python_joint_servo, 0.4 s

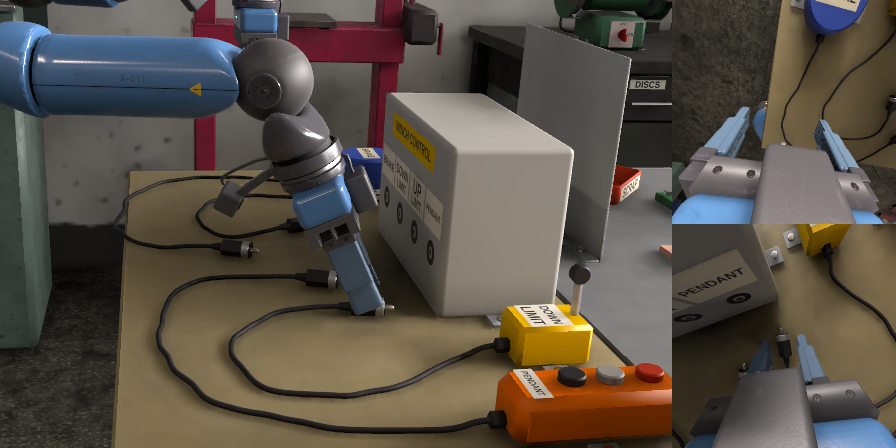R joints 20 22 71 5 -68 -11, 631 -399 890, 42 -7 -90, -18 -98 0, 37. L joints -14 28 81 0 -109 14, 581 92 981, 0 0 -100, 0 -100 0, 94. Torso joints 773. Base. Camera 414 -1226 1250, 21 92 -33, 98 -20 5
right.servo_j([0.351, 0.378, 1.239, 0.081, -1.185, -0.188])
right.gripper.move(0.037)
left.servo_j([-0.241, 0.493, 1.413, 0.000, -1.906, 0.243])
left.gripper.move(0.094)
torso.move(0.773)
base.move(0.000, 0.000, 0.000)

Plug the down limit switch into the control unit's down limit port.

right.servo_j([0.350, 0.378, 1.200, 0.082, -1.146, -0.192])
